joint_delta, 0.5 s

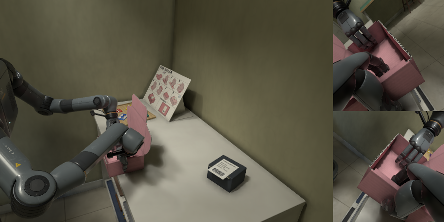R joints 29 53 -37 106 87 -69 -52, 505 -149 33, 1 0 -100, -2 100 0, 4, tips 17 37 122, 24 57 125, 6 57 124, -13 57 121. L joints 24 29 -31 103 66 -79 -47, 505 62 19, 1 -1 -100, -1 100 -1, 60, tips 17 -9 124, 27 -85 125, 6 -86 125, -16 -85 121. Torso joints 632. Base. Camera 326 -946 681, 39 82 -42, 91 -41 3

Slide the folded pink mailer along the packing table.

R499501501500500500499496t502510497i499491496m500497498r500496498 L541521529567525421581499t500501500i500501500m500498502r500499500
